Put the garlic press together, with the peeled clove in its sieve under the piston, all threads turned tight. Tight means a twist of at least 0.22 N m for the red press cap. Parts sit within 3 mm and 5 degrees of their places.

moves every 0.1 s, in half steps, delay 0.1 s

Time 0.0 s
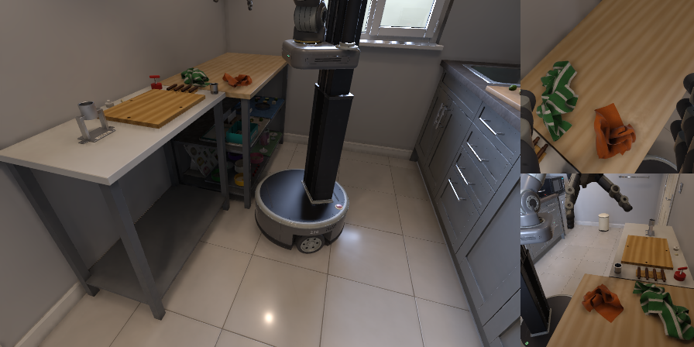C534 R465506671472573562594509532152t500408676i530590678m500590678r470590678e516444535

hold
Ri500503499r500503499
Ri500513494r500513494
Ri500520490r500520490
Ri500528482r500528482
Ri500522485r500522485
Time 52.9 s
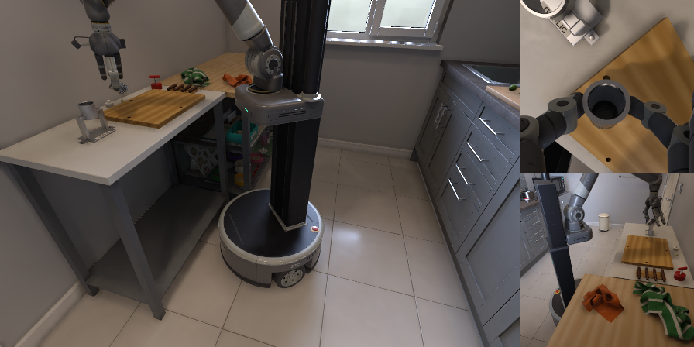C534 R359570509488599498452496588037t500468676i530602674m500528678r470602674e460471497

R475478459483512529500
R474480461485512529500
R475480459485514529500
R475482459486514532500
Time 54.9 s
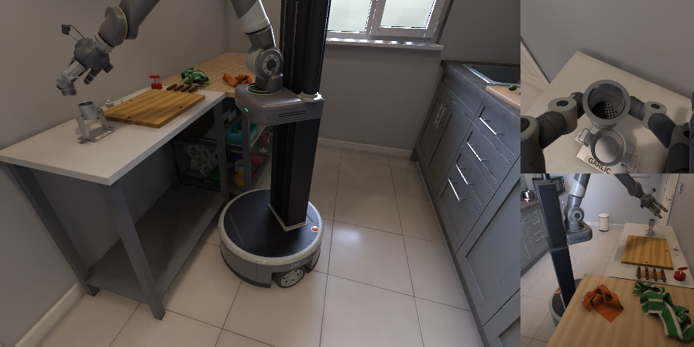C534 R340563480422561489486500599037t500468676i530602674m500528678r470602674e472463506

R536526512503500497500e507494522
R534532512e504496517
R523532505e495502513
R508530502e484506509
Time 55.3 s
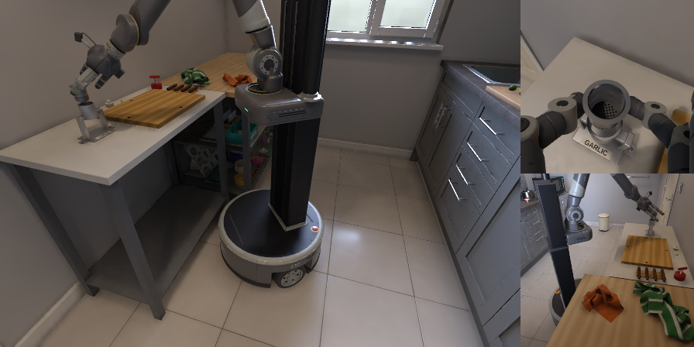C534 R347569482422562489486499599037t500468676i530602674m500528678r470602674e473462511

R500530502500500498500e478508505
R500528500
R500524500
R500522500
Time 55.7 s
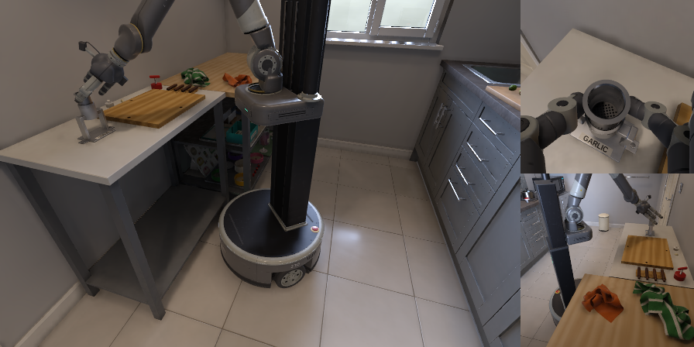C534 R347576482423563490486499599037t500468676i530602674m500528678r470602674e468464512

R500514500
hold
R502500499
hold
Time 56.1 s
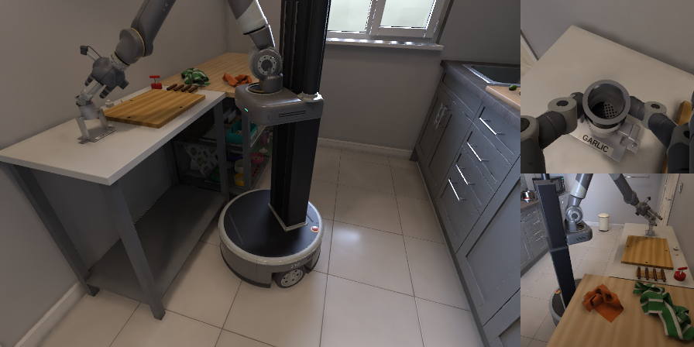C534 R347578482423563490486499599037t500468676i530602674m500528678r470602674e467465512

Ri500506497m500483495r500506497
Rt500502502m500493500r500510494
Rt500480507i500512492m500519506r500507495
Rt500454505i500515488m500544506r500511492
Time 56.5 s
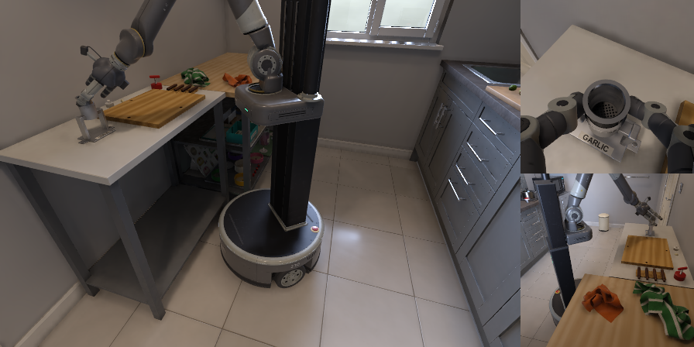C534 R347578482423563490486499599043t500464678i530608670m500530680r470609670e467465512

Rt500444498i500512491m500548502r500515488
Rt500456494m500540495r500514488
Ri500506495m500526493
Rr500504496
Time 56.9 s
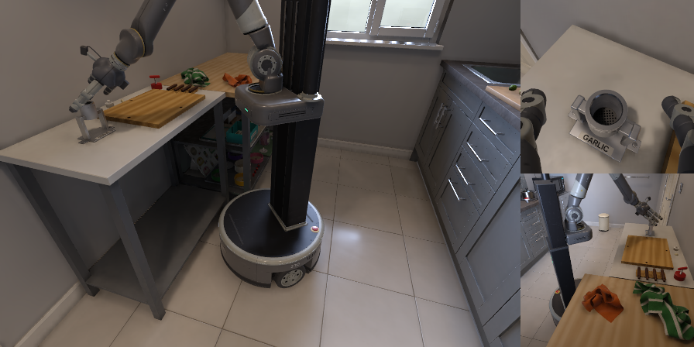C534 R347578482423563490486499599147t500412678i530617663m500582680r470623658e467465512

Ri500505496
R500496500t500502499i500506494m500497499
R500478502t500510499i500506495m500488500
R499460504t500510499m500488500
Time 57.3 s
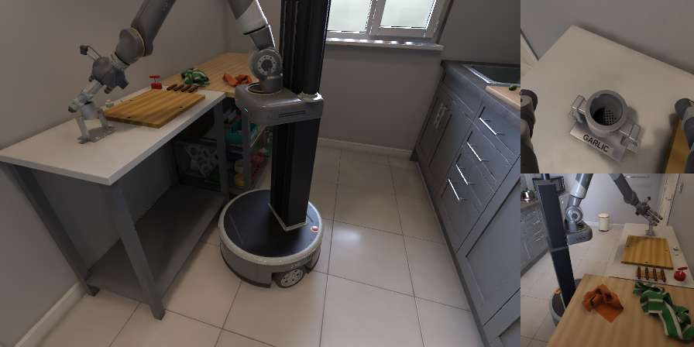C534 R347576482423563489486499599147t500413677i530623659m500584678r470624657e468464512

R496454516500502500500t500510499m500489500
R491460529502506500500t500508500m500489500
R487470540502508499500t500508500m500489500
R485482546500508498500t500507500m500489500
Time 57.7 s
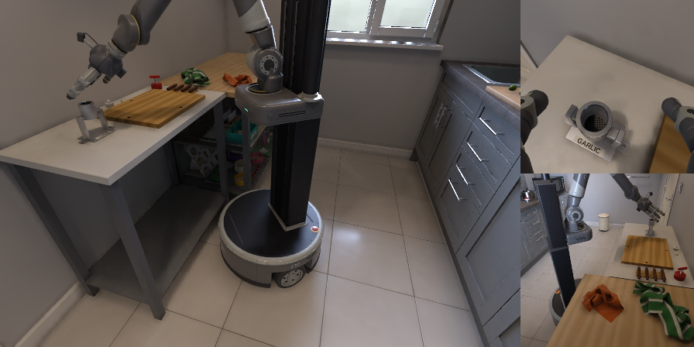C534 R345567488423563493489498599122t500424676i530625657m500569678r470624657e474462510

R484492552500508498500t500507500m500489500
R483498556502510499500t500507500m500489500
R484500552502510499500t500508500m500488500
R486502552500510498500t500509500m500488500
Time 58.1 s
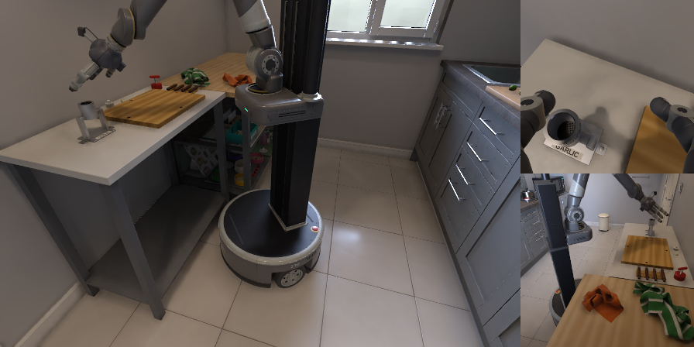C534 R342566499423564498496497600101t500432676i530625657m500556678r470624657e474462509

R483506554500510498500t500509499m500488496
R483508554502510499500t500509499m500488490
R484510550503510497500t500509499m500487484
R486508550500510498500t500510500m500488486
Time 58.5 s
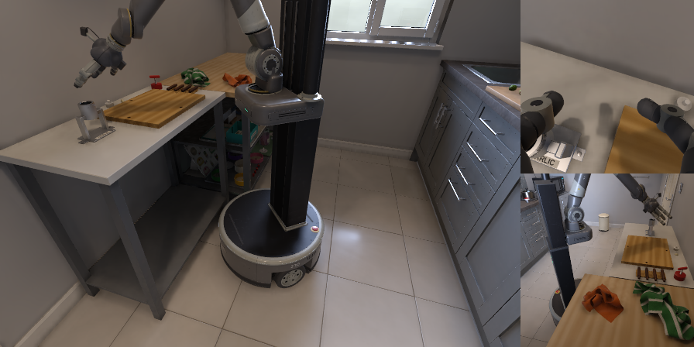C534 R338567512425566505503497600074t500441676i530625657m500539669r470624657e470464506

R484510550500510498500t500510500m500489491
R485512556500510498500t500512494m500490497
R485514548502508499500t500512489m500494499
R484514552502510499500t500512485m500495500
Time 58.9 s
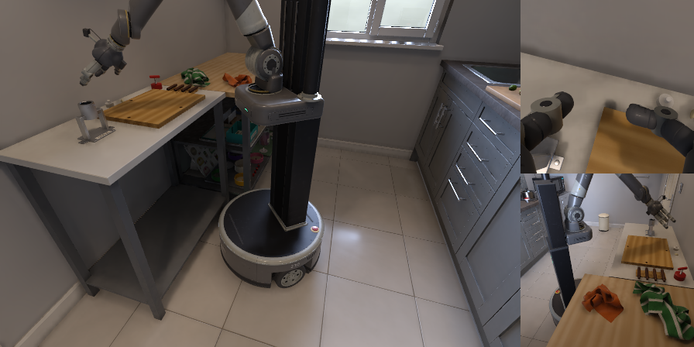C534 R335570523426567510510496599048t500455671i530625657m500527660r470624657e465466506

R484516552500510498500t500512487
R485516548500508498500t500510492
R486518550500508498500t500507496
R484516550500510498500t500506499
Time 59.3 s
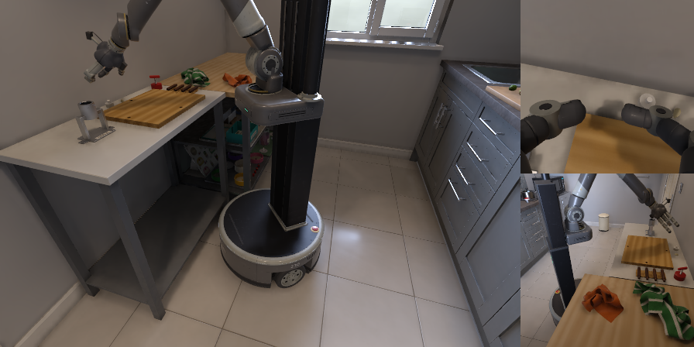C534 R331574535428568515517496598033t500468658i530625657m500524660r470624657e459469506

R485520548500510498500t500505500
R485522546502508499500
R486522550502508499500
R485524546500508498500
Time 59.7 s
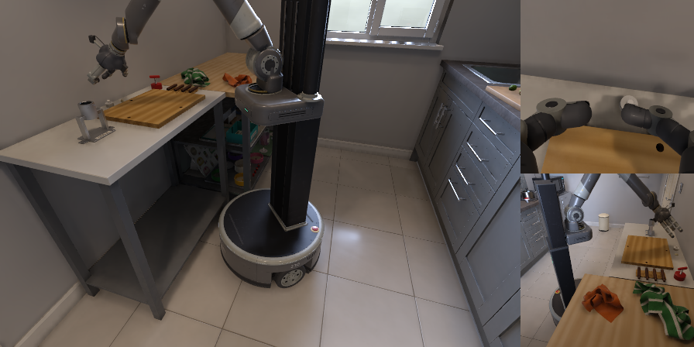C534 R328579546431569521524494597028t500473657i530625657m500524660r470624657e452473507

R486526544500510498500
R488530542500508498500
R489534540500506498500
R489536539500508500500
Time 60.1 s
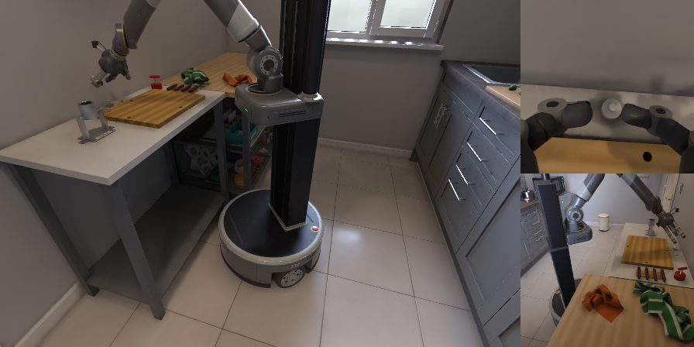C534 R325586556434570525529494595028t500473657i530625657m500524660r470624657e445478509

R492536525500506500500
R495534513
R499518506
hold
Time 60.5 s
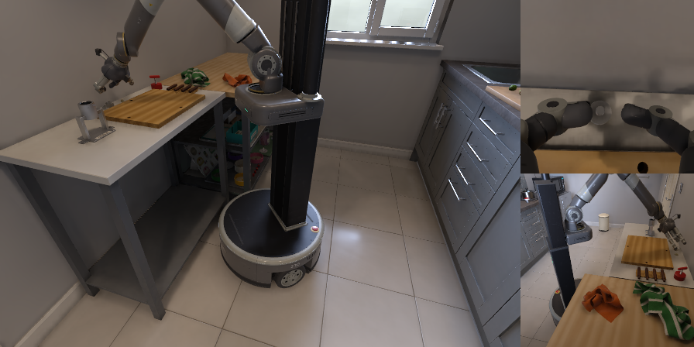C534 R324593560434570527532494595028t500473657i530625657m500524660r470624657e441481515

R500498498500500500500
hold
hold
R492516500
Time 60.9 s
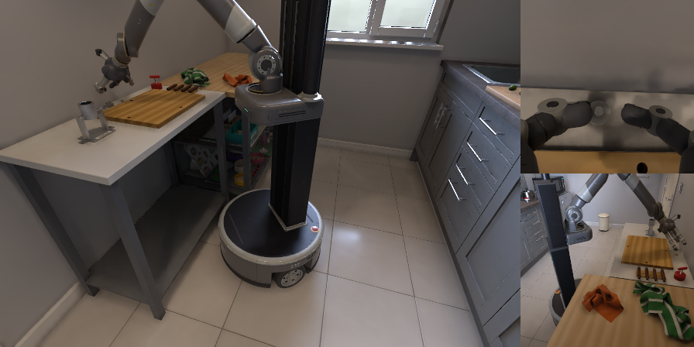C534 R324592560434571527532494595028t500473657i530625657m500524660r470624657e441481515

R484534498500498500500
R479548501
R481546502500498500500
R490538500
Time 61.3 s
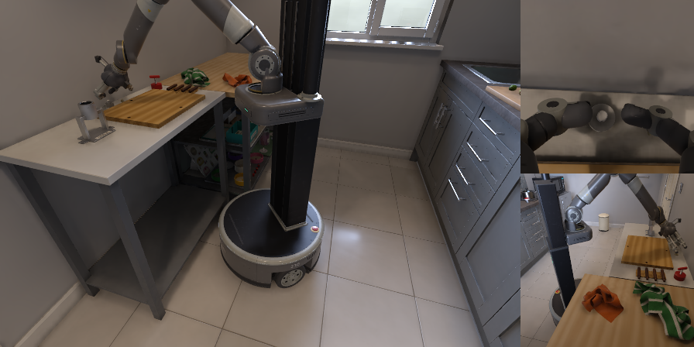C534 R320602560434571526531493595028t500473657i530625657m500524660r470624657e436486522

R496526499
R498520500
R500516500
R500510500
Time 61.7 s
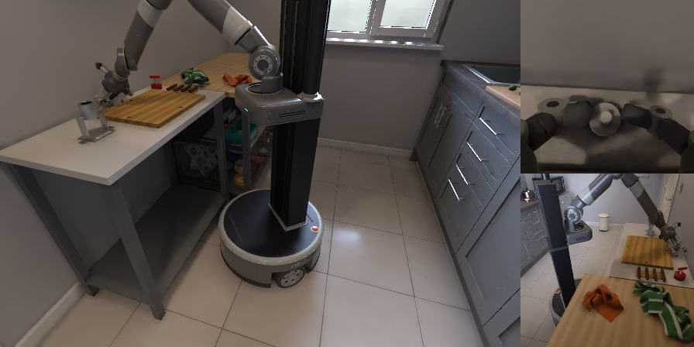C534 R319607560434571526531493595028t500473657i530625657m500524660r470624657e434488527

hold
hold
hold
R502500499m500498500
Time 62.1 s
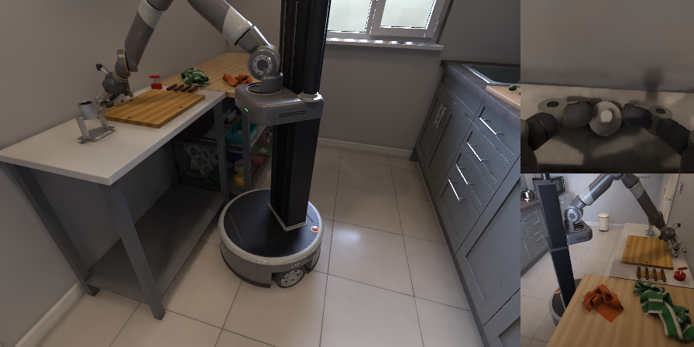C534 R319607560434571526531493595028t500473657i530625657m500524660r470624657e433489527

R504502499t500503501m500495500
Rm500495500
R502500500t500504500m500495500
Rt500504500m500495500
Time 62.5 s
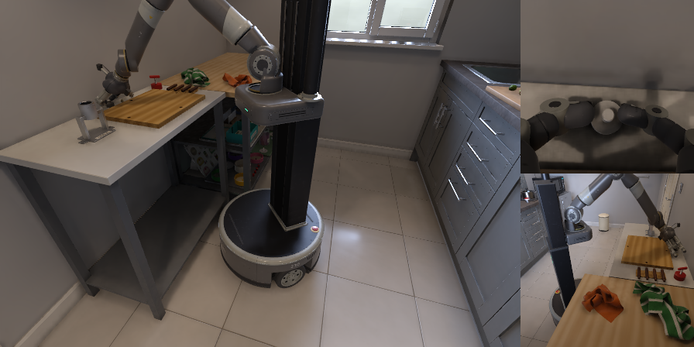C534 R320607559434571526531494595020t500476658i530625657m500519660r470624657e434488528

Rm500495500
Rt500504500m500495500
Rt500504500m500501500
R500500500t500504500m500502500
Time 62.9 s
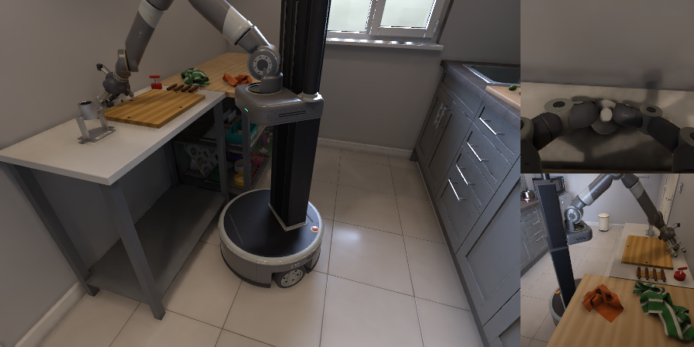C534 R320607559434571526531494595012t500480658i530625657m500515660r470624657e434488528

R500498498t500504500
R498490489t500504500
R494482480t500505500
R493486468
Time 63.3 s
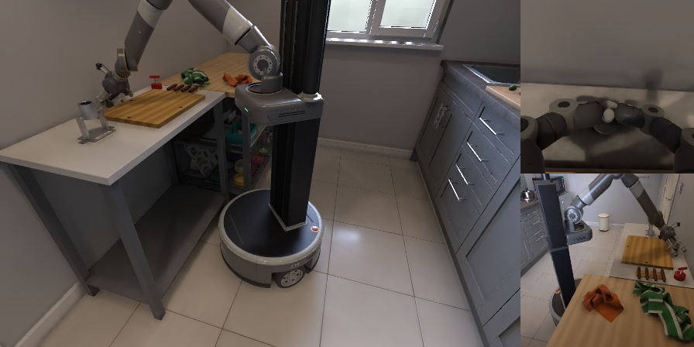C534 R319605557434571526531494595010t500484658i530625657m500517661r470624657e434487524

R493494461t500504500
R494502464t500504500
R494508472t500504500e496506491
R496512483t500501500m500499500e494506507
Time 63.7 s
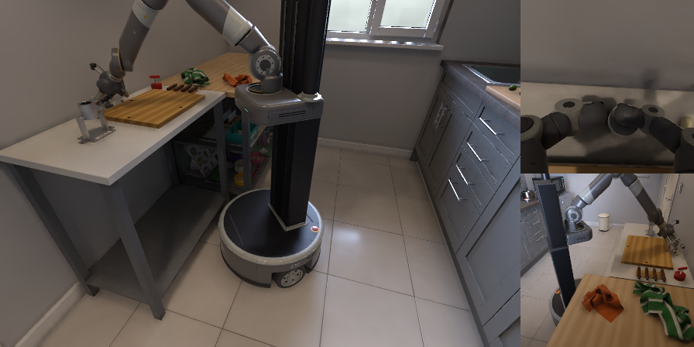C534 R318605549434571526531493595005t500489658i530625657m500517660r470624657e434488517

R498514491t500500499i500499501m500496498r500499501e494506507
R499512494t500501498i500495505m500493498r500496504e495504505
Ri500492507m500494498r500493506e497504505
R500508500i500492507r500492506e499502506
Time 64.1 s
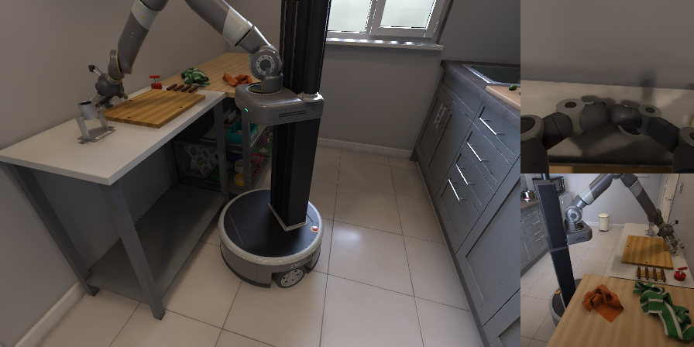C534 R318606548434570526531493595000t500490657i530621660m500512657r470621660e433489517

Rt500502499i500492506m500498500r500492506e499502506
Rt500501500i500491507m500501501r500492506
Rt500500501i500496503m500501502r500493505
Ri500498501r500494504
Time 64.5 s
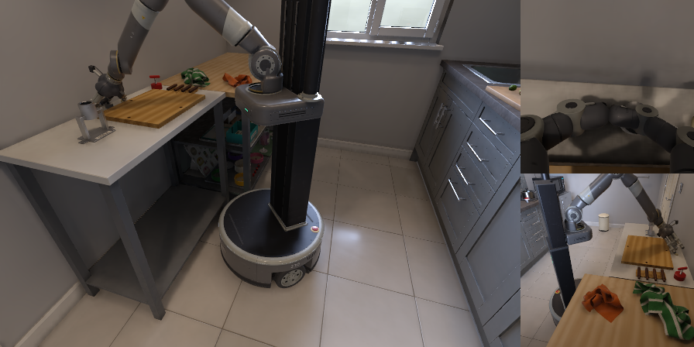C534 R318607548434571526531493595000t500490657i530612668m500511658r470612667e433489517

Rt500501500i500503498m500500501
Rt500503498i500501499m500497499r500496503
Ri500496502r500493504
Ri500495503r500492505
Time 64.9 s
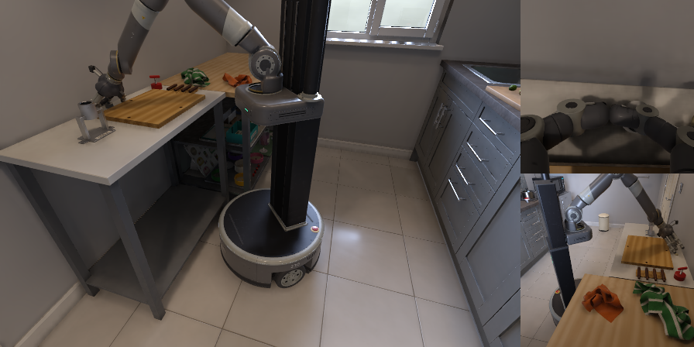C534 R318607548434570527531493595000t500491657i530611668m500511658r470606670e433489517

R500500500i500496502
R500486500t500497500i500504498m500502500r500504498
R500472502t500488502i500512492m500509501r500516490e510492465
R504470511499500498500t500484502i500514489m500513502r500518488
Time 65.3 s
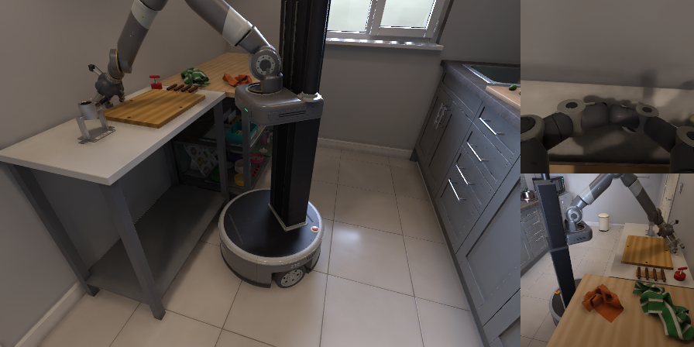C534 R318604549434571526530493595002t500488657i530614666m500513658r470607670e434488513

R508474518497498493500t500486501i500511491r500515489
R510476529496498491500i500508493r500511491e500512438
R521478552494498482500i500505496e495514468
R531484577494496474500i500503497e487514501
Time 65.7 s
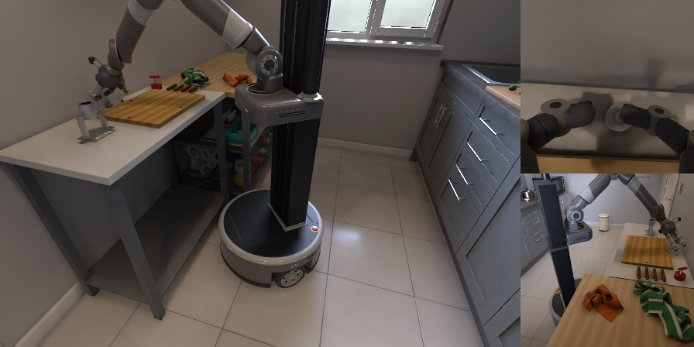C534 R321598556440577522528494596025t500475658i530623658m500524660r470624658e434490501

R534490586493496470500r500501499e480516526
R535494588493496470500
R529502568493498476500
R519506543495498485500
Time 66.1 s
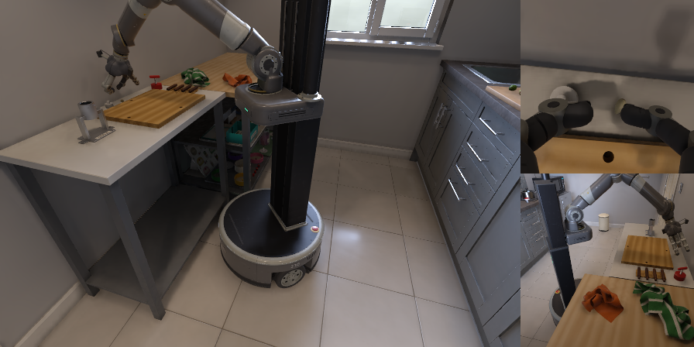C534 R328597573457589516524494597027t500474658i530624657m500524660r470625657e430493508

R508506518498498491500
hold
R500500500
R500500500
R500502502t500501500
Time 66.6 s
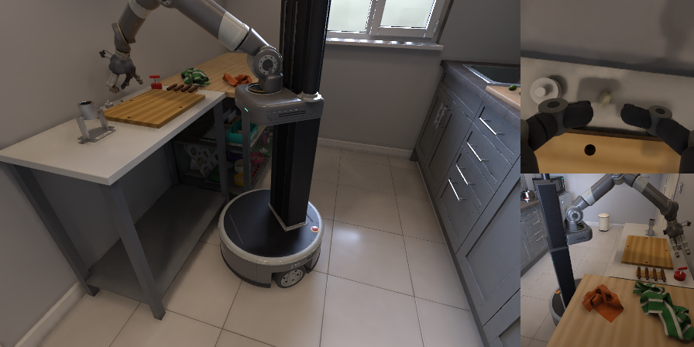C534 R330598576460590515523494597027t500474658i530624657m500524660r470625657e429495510

R495516503497502495500t500503499i500498502m500497499r500498502
R491532504494504490500t500501500i500501500m500500501r500500499
R488544506494504488500t500502499i500499501m500497499r500499501
R491546504496502491500t500504499i500495504m500494498r500496503
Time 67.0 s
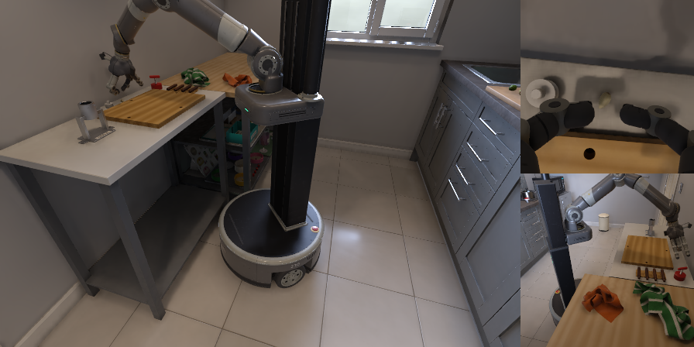C534 R328603576465593513525495597024t500475658i530625657m500523660r470623658e424501512

R498538501t500500501i500500499m500499500r500504497
R500528500t500499501i500504496m500501501r500504496
R500522500i500505496r500505496
R500520500t500499500i500505496r500504496
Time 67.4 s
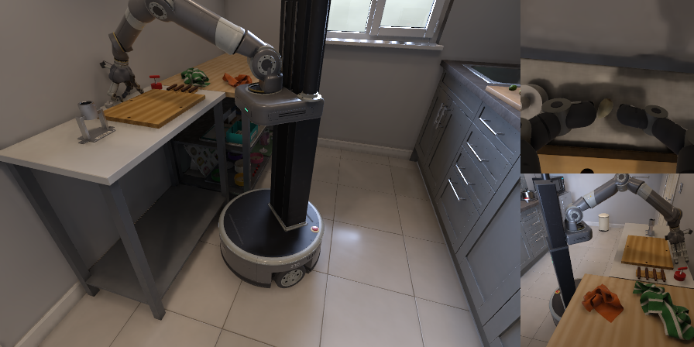C534 R328611577468594512525496597022t500476658i530620661m500521660r470622660e421506513

R500512500i500505496r500503497
hold
hold
Rt500505501m500495500
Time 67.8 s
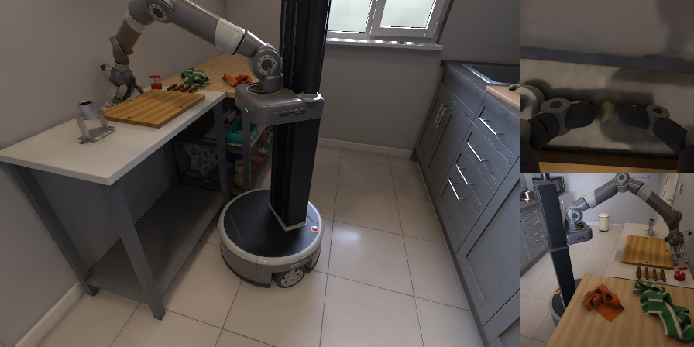C534 R327613577468594512525496597022t500476657i530624657m500522660r470625656e421506513

hold
Rm500495500
Rt500503500m500495500
Rt500503500m500495500
